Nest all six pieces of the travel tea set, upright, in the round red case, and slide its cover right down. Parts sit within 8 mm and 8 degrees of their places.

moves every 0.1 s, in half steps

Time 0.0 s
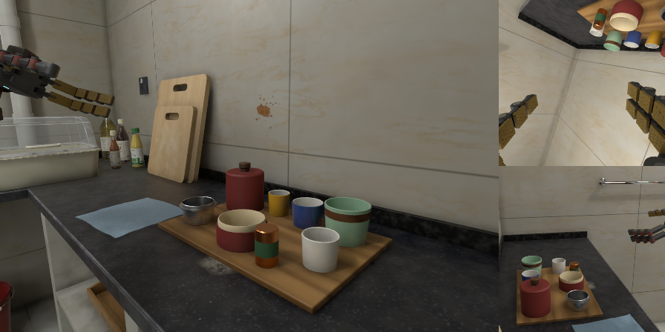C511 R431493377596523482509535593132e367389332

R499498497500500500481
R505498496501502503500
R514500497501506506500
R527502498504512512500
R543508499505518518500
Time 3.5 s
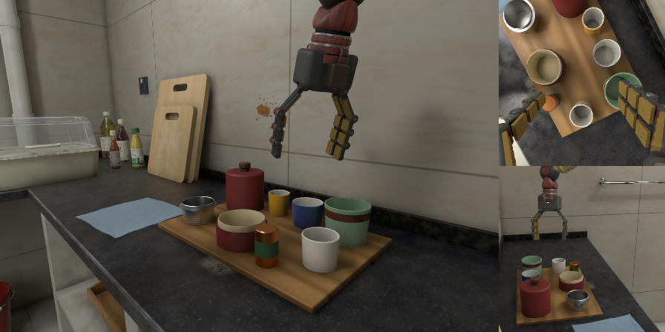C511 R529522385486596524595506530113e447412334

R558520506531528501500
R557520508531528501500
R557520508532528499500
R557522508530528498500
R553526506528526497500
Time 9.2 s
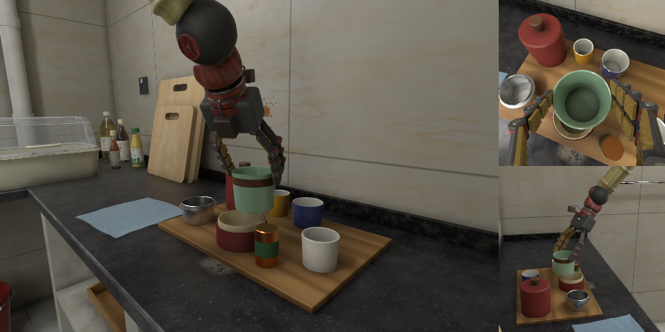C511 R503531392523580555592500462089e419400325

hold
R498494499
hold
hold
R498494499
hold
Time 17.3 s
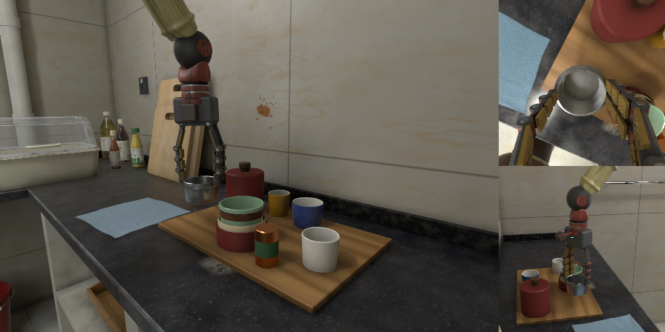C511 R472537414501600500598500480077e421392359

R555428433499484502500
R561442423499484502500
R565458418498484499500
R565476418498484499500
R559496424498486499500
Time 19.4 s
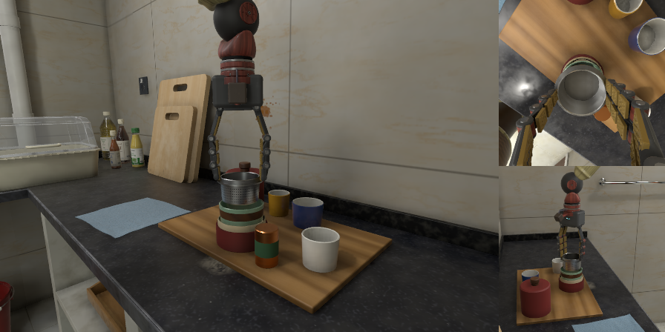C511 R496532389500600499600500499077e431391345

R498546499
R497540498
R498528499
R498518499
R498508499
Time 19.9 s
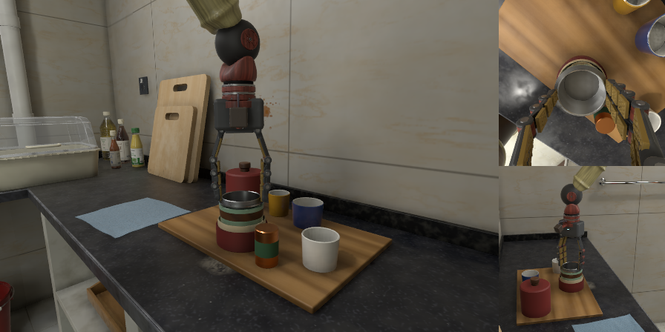C511 R496542389500600500600500499077e434396348

hold
hold
R498496499500500500513
hold
hold
hold
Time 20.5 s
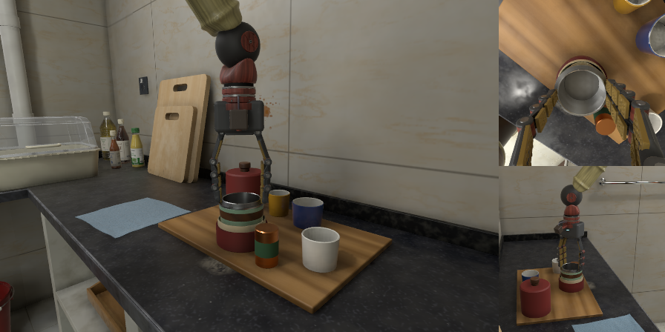C511 R496542389500600500600500499079e435397348

hold
hold
R498494499
R500484500
R507474504
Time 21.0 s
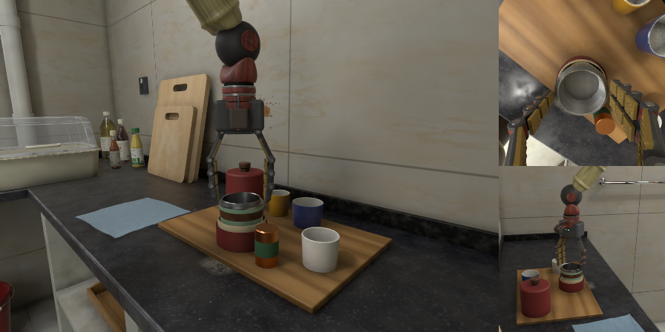C511 R496541389500600500600500499090e434396348

R535470520501498498500
R564474537500496500500
R589484550500496500500
R597496553500496500500
R599504554500494500500
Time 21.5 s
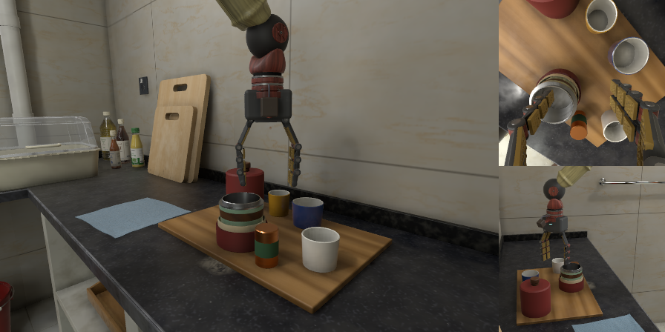C511 R512537399500600499600500502090e442404352

R597508553501494498500
R587520549
R576530541502496497500
R549534527
R525528513
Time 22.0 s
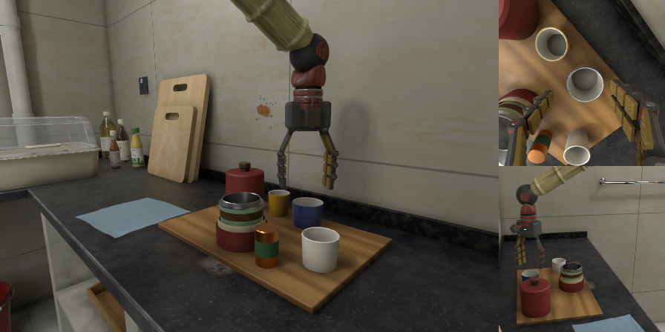C511 R533544410499600500600501506091e454426359

R505516503
R498502499501500498500
hold
hold
hold
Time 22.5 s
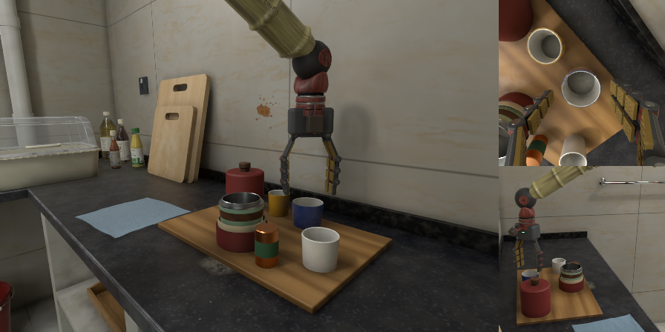C511 R534546411500600500600500506090e455428359

R497508498
R495518497
R495524497
R497520498
R498512499
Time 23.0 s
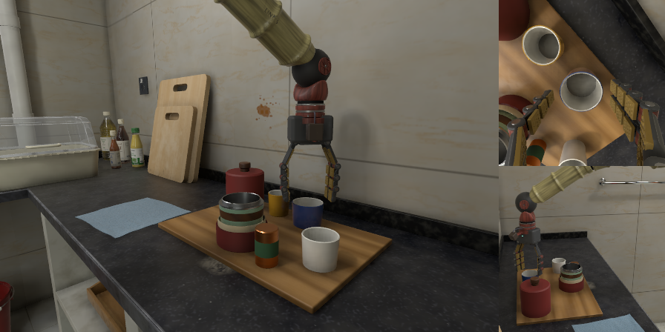C511 R534551411500600500600500506090e455430359

hold
hold
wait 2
R496496500
hold
R494496498
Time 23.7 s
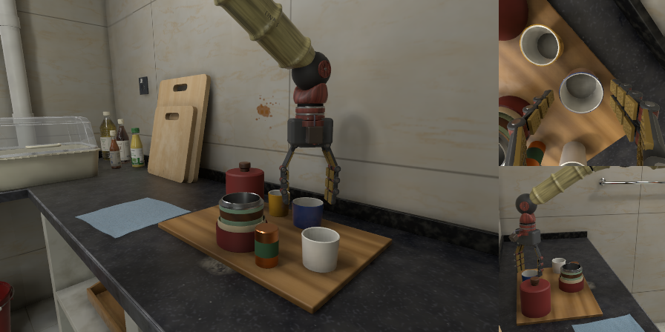C511 R534551410500600500600500506091e455431359

hold
hold
hold
R498496499500500500476
hold
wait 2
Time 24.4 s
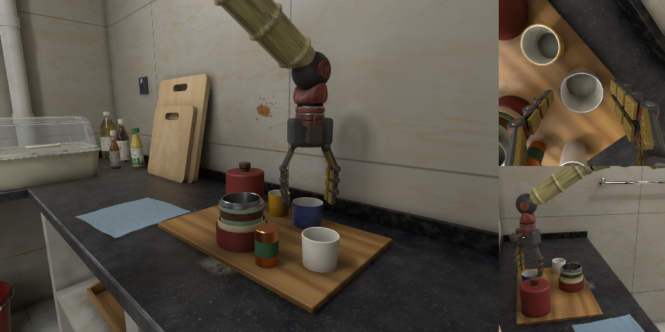C511 R534551410500600500600500506090e455431359

hold
hold
hold
hold
hold
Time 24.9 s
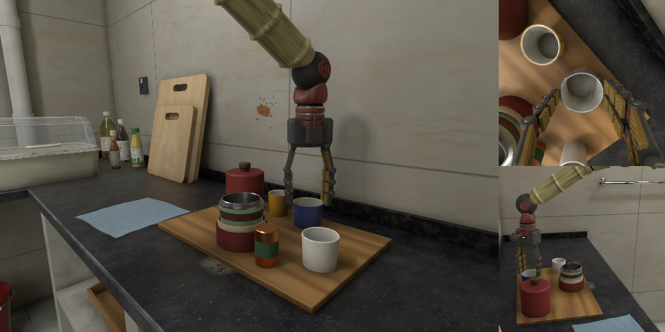C511 R534551410500600500600500506071e455431359

R496496500500500500495
R496488500
R496476500
R492452497
R484426492
R469406482
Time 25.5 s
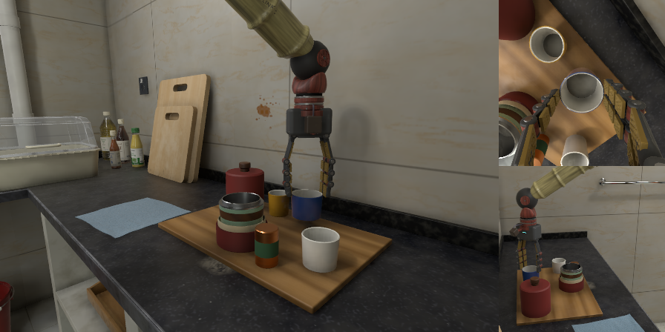C511 R532544410500600500600500506071e453424358

R451402473500498500500
R434412465
R422424459
R413440454
R405450451499498502500
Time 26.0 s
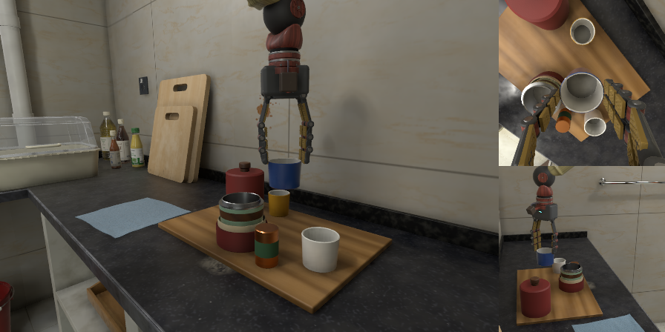C511 R517524401501600501600499507071e440400350

R406468450
R410488452
R429508462
R457520477
R480520490
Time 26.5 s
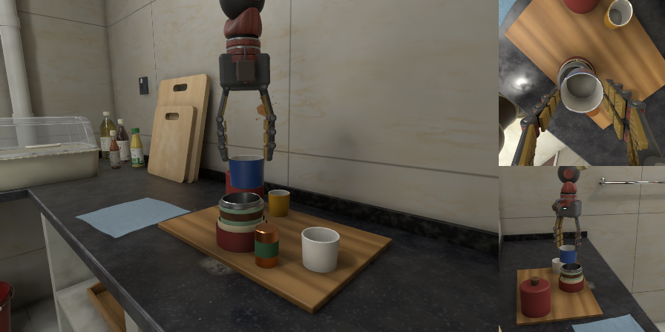C511 R498522391501600500600499508071e429388344

hold
R498500499
hold
hold
R491500496
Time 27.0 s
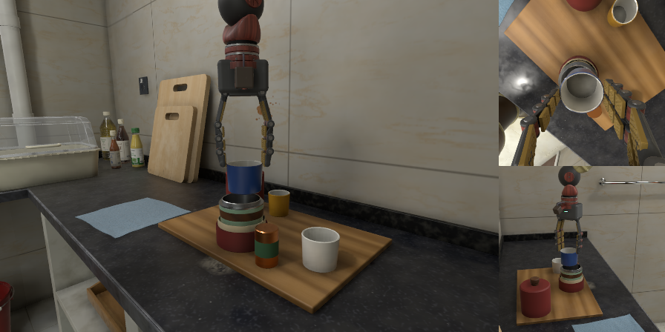C511 R498524390500600500600500508071e429388344

R485510493
R484524492
R490534494
R497542498
R500542500
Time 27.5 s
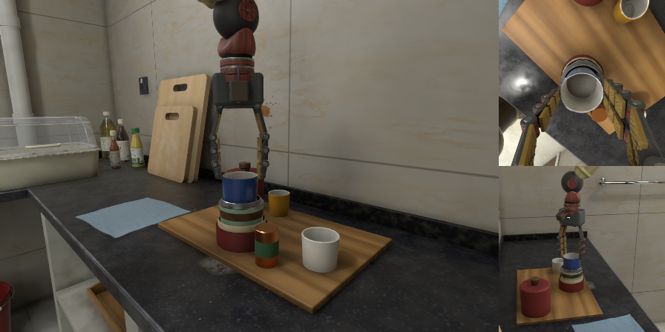C511 R495530389500600500600500508071e430391345

R498538499
R498530499
R497522498
R498514499
R498504499
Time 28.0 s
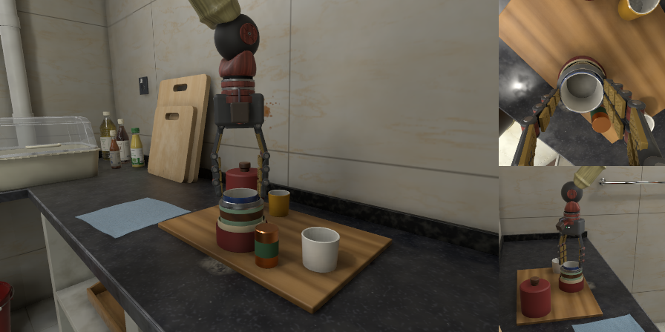C511 R495539389500600500600500508071e433395347

R498498499
hold
hold
R498498499500500500512
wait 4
R498498499
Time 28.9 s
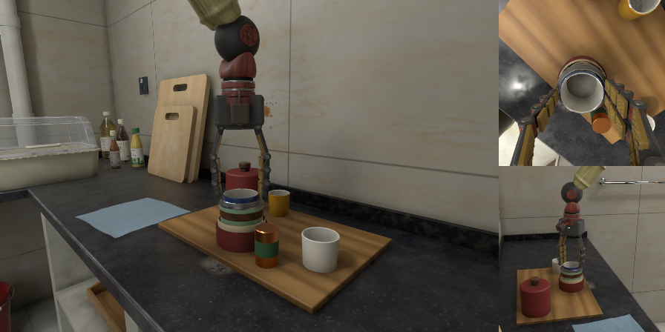C511 R496540389500600500600500508075e433395347

hold
hold
R499490497
R500478496500498500500
R517472485500496500500
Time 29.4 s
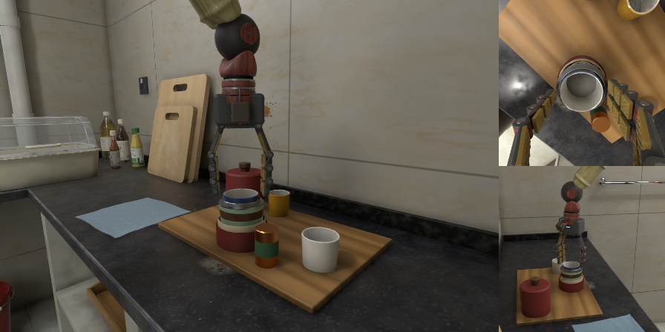C511 R496538389500600500600500508083e433395346

R545474467498490499500
R571484448498488499500
R586494436500486500500
R590504434500484500500
R590512434500482500500
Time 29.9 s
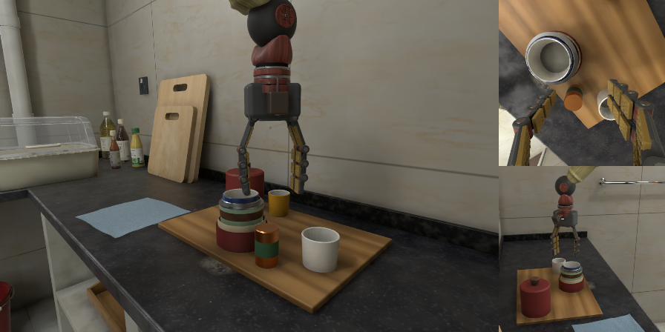C511 R513536377500600500598500519083e441398340

R584522440499484497500
R573532445499486497500
R554536461499490497500
R530532479499494497500
R510522492
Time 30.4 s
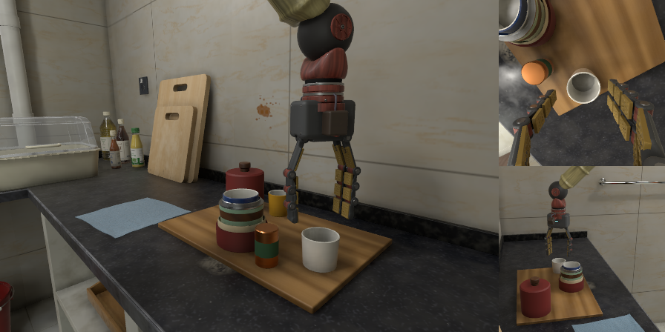C511 R530544366500600500596500529083e452408336

hold
hold
R497496501500500500500
hold
hold
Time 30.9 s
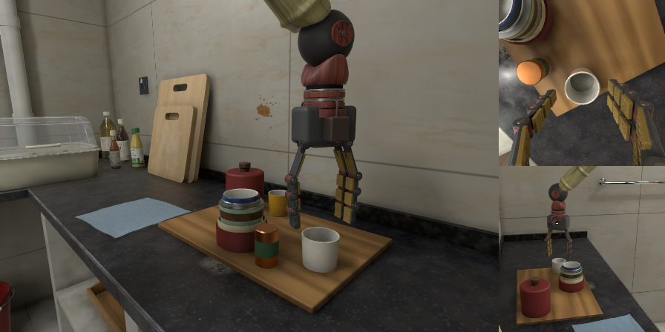C511 R530545366500600500595500530083e453409336

hold
R496496500
R496502500
R498514499
R498522499
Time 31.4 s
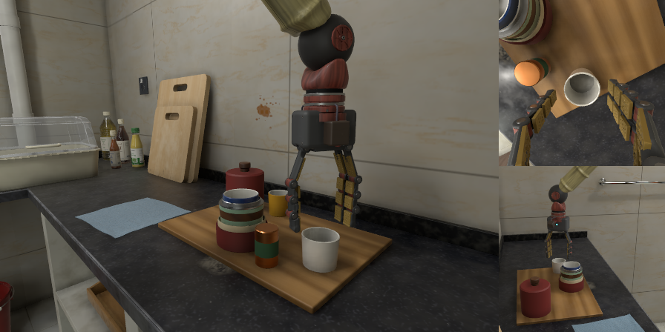C511 R530547366500600500596500530083e453410336

R498524499
R497514501
R496506500
hold
hold
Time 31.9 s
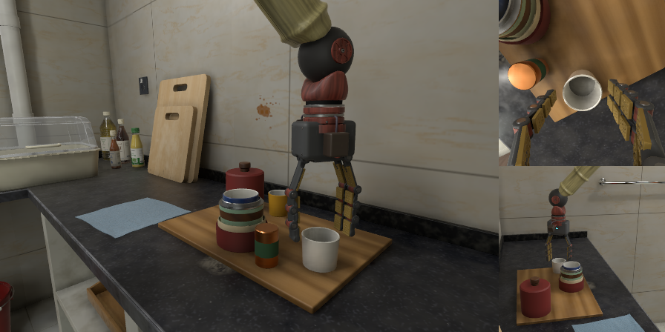C511 R530551366500600500596500530083e455412336

hold
R498496499500500500475
hold
hold
R497496501
hold
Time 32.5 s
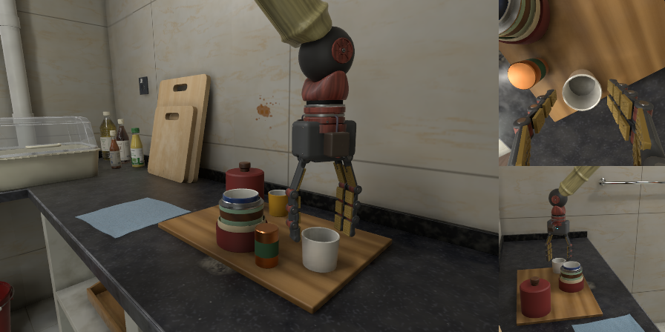C511 R530551365500600500596500530080e455412336

hold
hold
hold
hold
hold
R498494499
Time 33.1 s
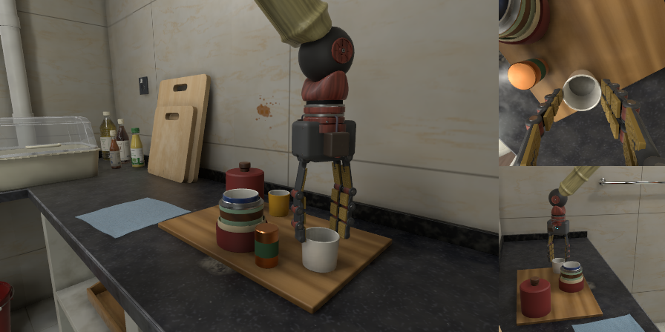C511 R530551366500600500596500530063e455413336

R497482501
R496466502
R490438505501502498500
R479416510500506500500
R463402521500508500500
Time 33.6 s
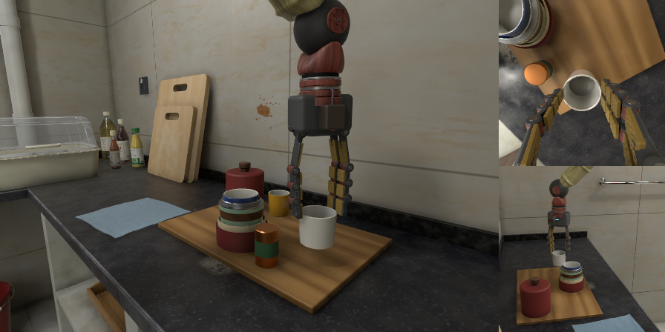C511 R528538367501600500596499527062e450405335

R448406533499508502500
R434416543499506502500
R425426550499506502500
R418440554500508500500
R414452556502508501500
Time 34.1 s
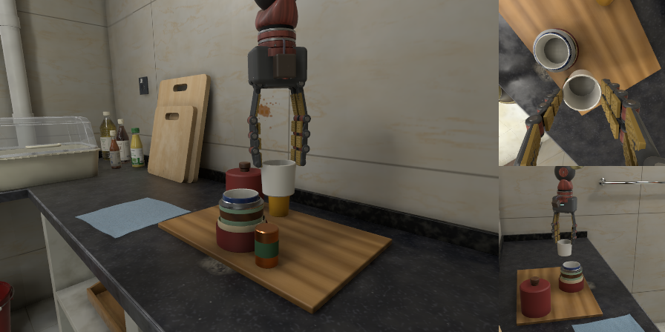C511 R513521377501600500598499522062e435390337

R414472556501508503500
R422492552501506503500
R446512536
R472520518
R491514503
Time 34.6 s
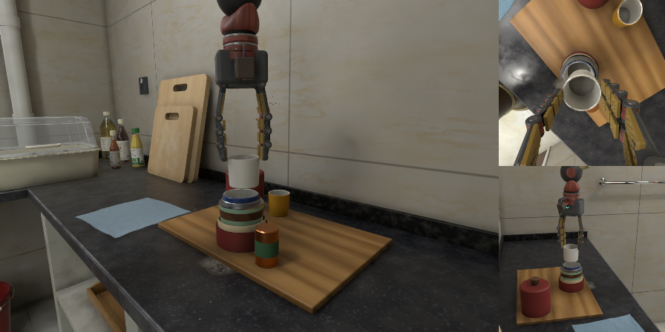C511 R497521388500600500598500518062e427386342

hold
hold
hold
hold
R492502505
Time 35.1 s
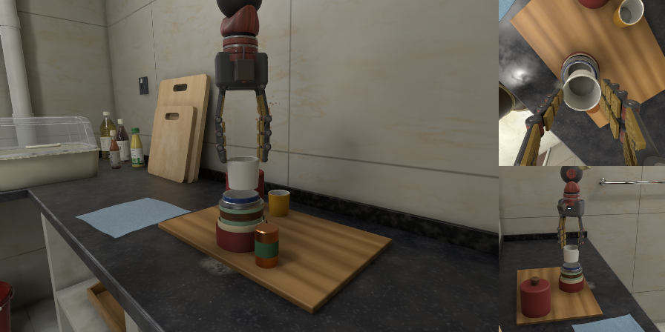C511 R497521388500600500598500518062e427387342

R487510509
R488526507
R492536505
R497544501
R498544499
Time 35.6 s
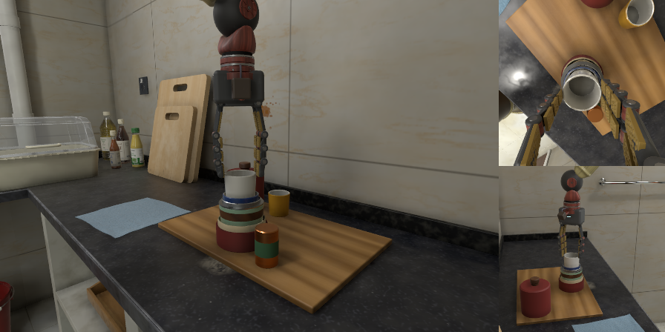C511 R496530389500600500598500518062e429390344

R498538499
R498532499
R498522499
R497514498
R498504499
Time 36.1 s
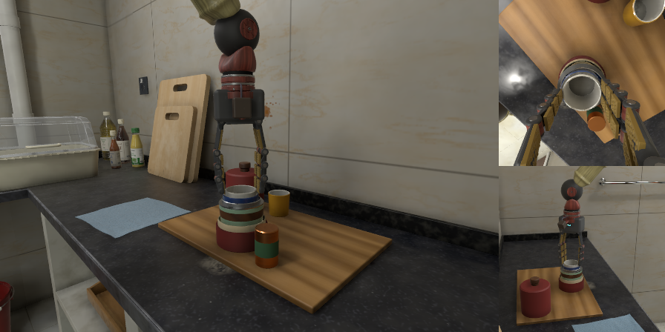C511 R496537389500600500598500518062e432394346

hold
R498498499
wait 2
R498498499501502498512
hold
R498498499500500500500
hold
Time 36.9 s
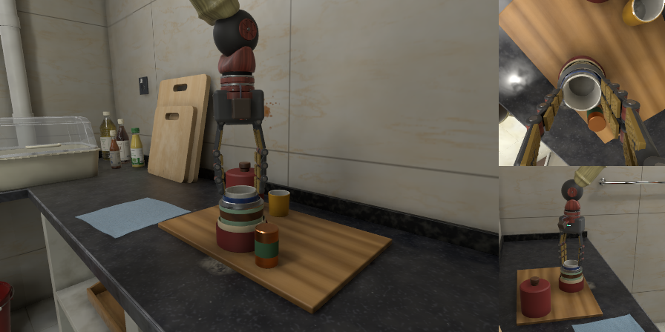C511 R496537389500600500599500517062e432394346

hold
hold
hold
hold
R499490502
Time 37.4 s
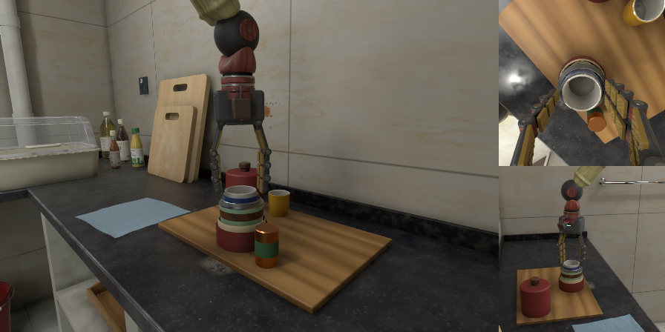C511 R496537389500600500599500517075e432394346

R501478506
R514472523
R530476553
R548488581
R557500596
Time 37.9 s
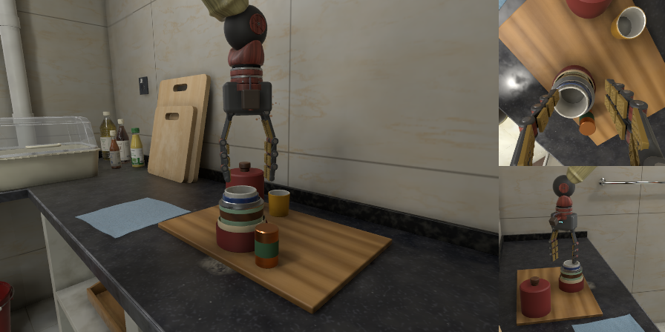C511 R501533399500600500599500517075e434398351

R559510600
R559516597501500498500
R553524591
R549534583
R538538563
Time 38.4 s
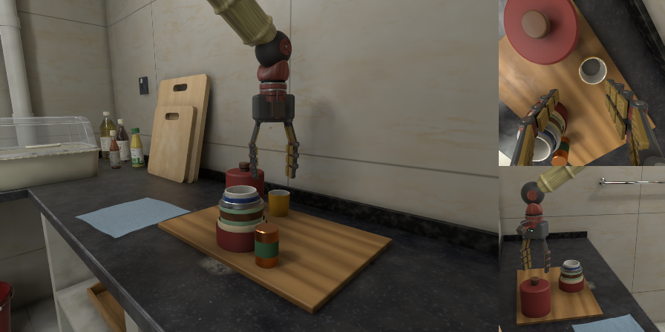C511 R514538421499600499598501517075e444418365

R524536537
R509524513
R500508500
R497498498
hold
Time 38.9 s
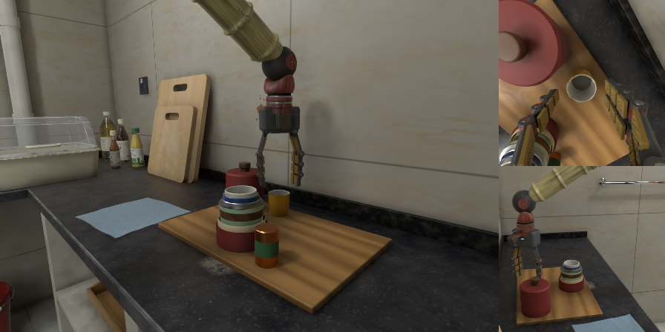C511 R519545428500600500598500517075e446426368

R498500499
hold
hold
R499496497
R500496496
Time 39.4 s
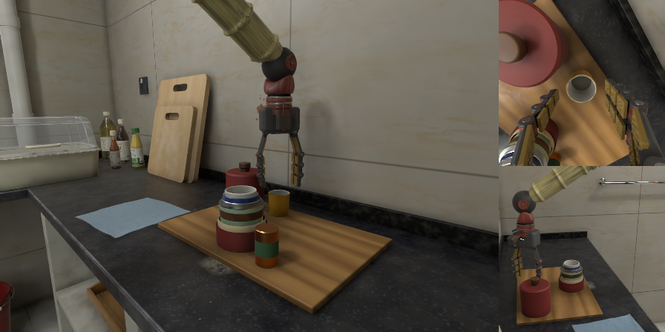C511 R519545428500600500598500517075e446426368

hold
hold
hold
R497508498
R497520498
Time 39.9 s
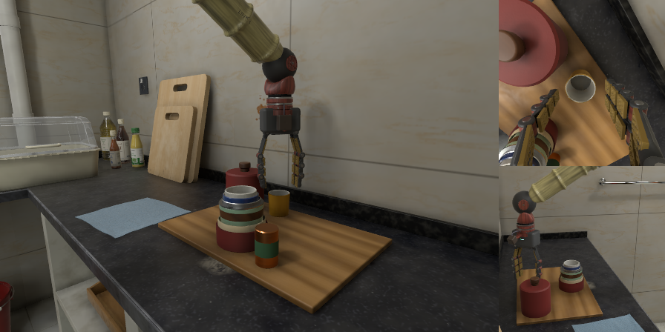C511 R519547428500600500598500517075e447426368

R497526498
R498520499
R498510499
hold
hold
hold
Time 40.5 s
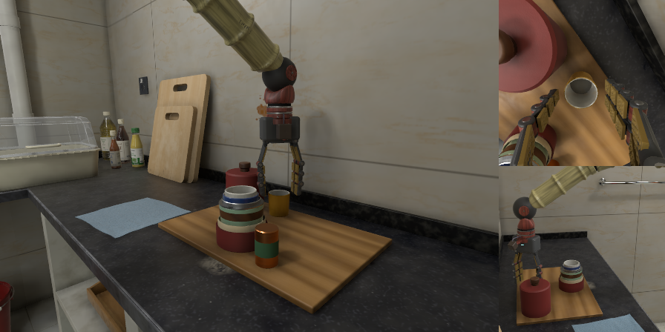C511 R519551428500600500598500517075e447429369

hold
R498496499500500500475
hold
hold
hold
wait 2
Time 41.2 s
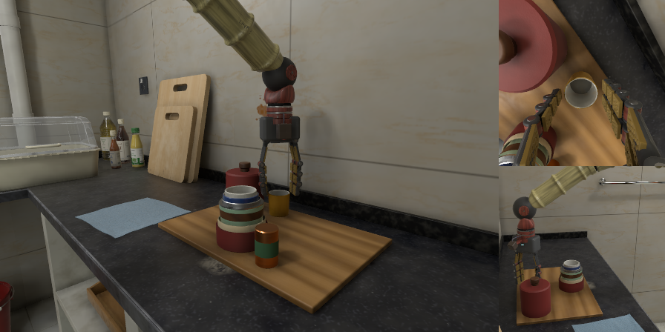C511 R519551428500600500598500517062e447429369

hold
hold
hold
hold
R497490498
R498476496500502500500
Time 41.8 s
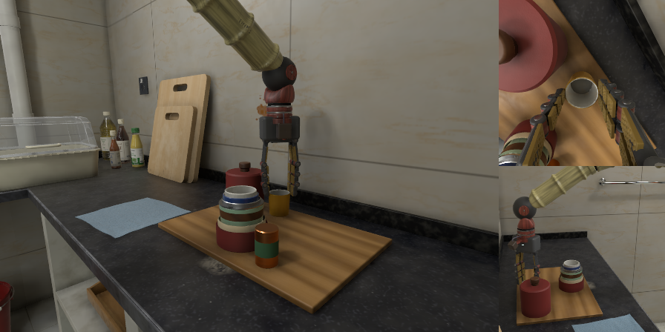C511 R519550428500600500598500517054e447429369

R491452487500506500500
R482428469500512500500
R472412451501516498500
R464408434500518500500
R459412426499520502500
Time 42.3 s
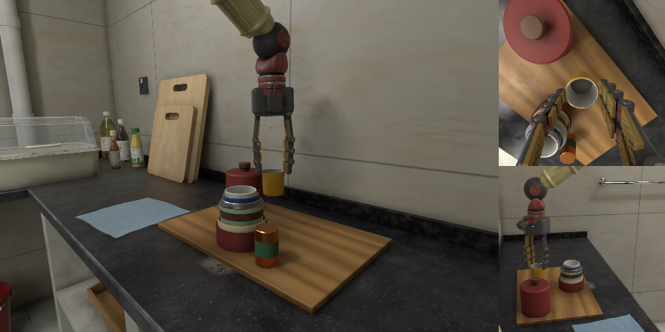C511 R513532418501600501600499505054e441412361

R456418420499520502500
R456426417499520502500
R452430412499520502500
R450446411499520502500
R452468412499520502500
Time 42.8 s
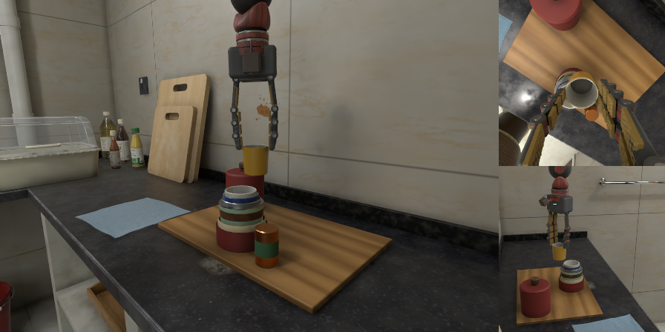C511 R502516397501600501599499488054e429390346

R462498430498516503500
R478518460
R491522485
R498512496
hold
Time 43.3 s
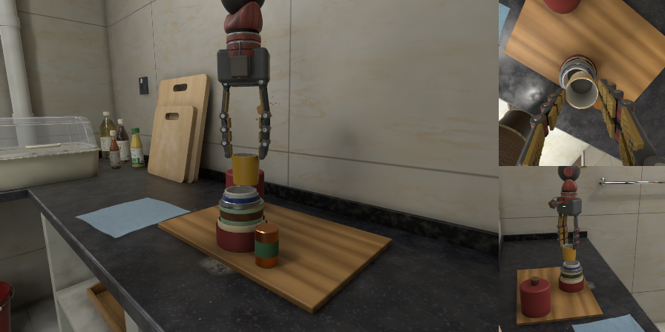C511 R499520390500600500599500483054e427387342

R497494498
R497494498501502498500
hold
hold
hold
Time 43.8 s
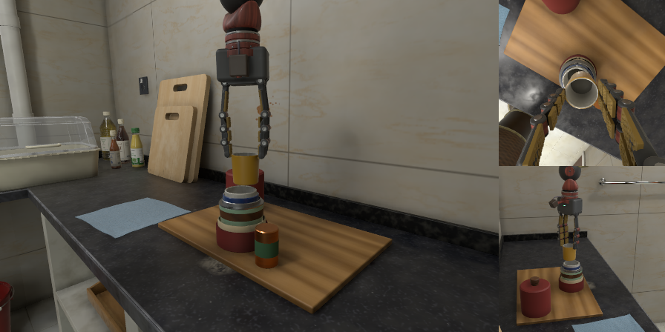C511 R498519389500600500598500482054e427387342

hold
hold
R496496500
hold
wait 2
R491502499
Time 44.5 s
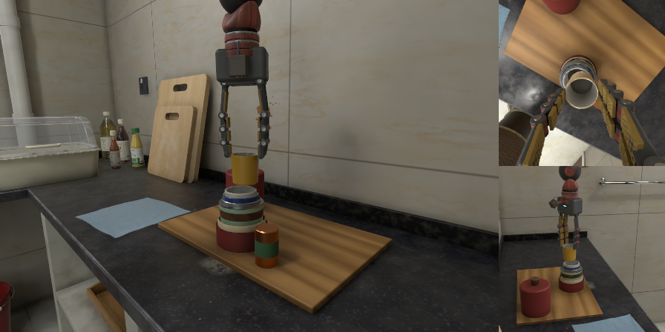C511 R498519390500600500598500482054e427387342

R484510499
R482524498
R488536500
R494546498
R498546499
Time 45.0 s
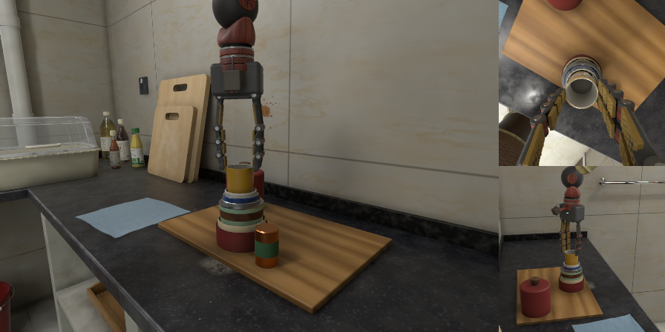C511 R495527390500600500598500482054e428389344

R499540497
R497532498
R498522499
R498514499
R498506499
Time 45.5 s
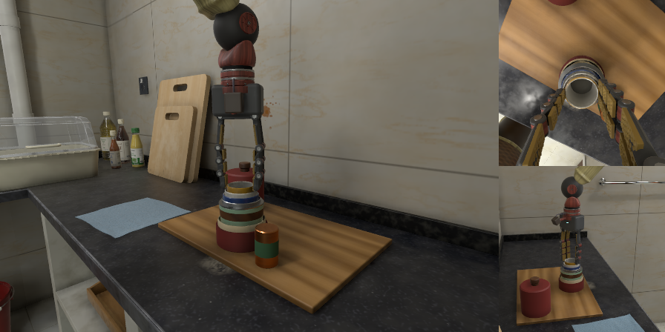C511 R496535389500600500598500482054e431393346

hold
hold
R498498499500500500513
hold
hold
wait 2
